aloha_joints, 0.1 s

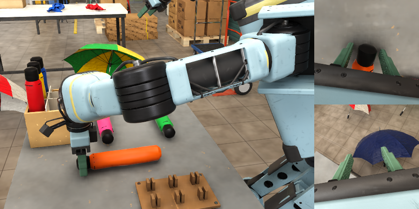R joints 140 57 -107 98 -122 66 65, 665 -395 322, 73 -23 -64, -29 -96 2, 65. L joints 109 53 -104 87 86 -69 71, 537 362 20, 1 0 -100, 59 -81 0, 59. Torso joints 402. Base. Camera 81 968 548, 33 -85 -42, -93 -36 1
[1.911, 0.931, -1.821, 1.521, 1.501, -1.207, 1.239, 0.54, 2.443, 0.999, -1.870, 1.709, -2.135, 1.145, 1.139, 0.59, 0.402, 0.000, 0.000, 0.000]

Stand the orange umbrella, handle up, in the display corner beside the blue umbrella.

[1.911, 0.932, -1.820, 1.521, 1.501, -1.207, 1.238, 0.17, 2.443, 0.999, -1.870, 1.709, -2.135, 1.145, 1.139, 0.59, 0.402, 0.000, 0.000, 0.000]
